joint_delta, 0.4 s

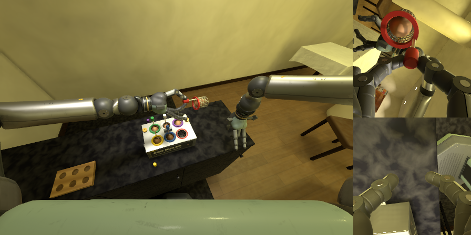R joints 108 51 -126 111 -66 2 -45, 481 -304 1039, 0 -2 -100, -98 -20 0, 34, tips 0 -27 145, 23 101 130, 0 25 147, -23 101 131. L joints 88 54 -110 122 6 4 -80, 514 -32 1246, 29 -94 -18, 43 -4 90, 11, tips 0 14 143, 23 -78 145, 0 -15 146, -23 -78 145. Torso joints 890. Base. Head 0 52. Camera 131 0 1614, 62 0 -79, 0 -100 0

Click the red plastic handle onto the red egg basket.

R498499499499501499500501t500500500i500502499r500502498 L514492449565540379009489t500469482i500500500m500548464r500500500 T501 B500500500 E500500
